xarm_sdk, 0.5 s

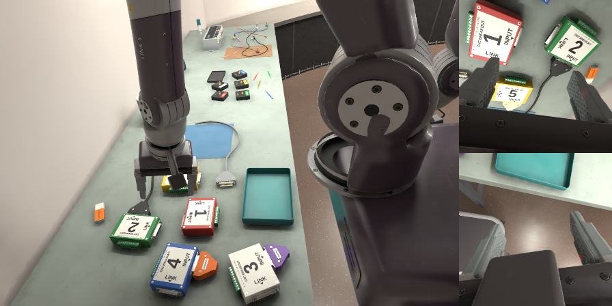R 270 126 154, 11 58 -81, 90 28 32, 86. L 188 520 130, 12 24 -96, -27 94 20, 88. Camera -245 310 555, 79 12 -61, 8 -99 -10
right.set_servo_cartesian([269.7, 126.5, 154.3, 158.1, -29.7, 118.6])
right.set_gripper_position(778)
left.set_servo_cartesian([187.9, 520.0, 129.8, 168.4, 10.4, -166.3])
left.set_gripper_position(796)

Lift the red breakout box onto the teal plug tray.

right.set_servo_cartesian([230.2, 157.3, 138.3, 178.2, -35.5, 90.6])
left.set_servo_cartesian([207.6, 478.2, 93.5, 178.6, -2.7, -176.5])
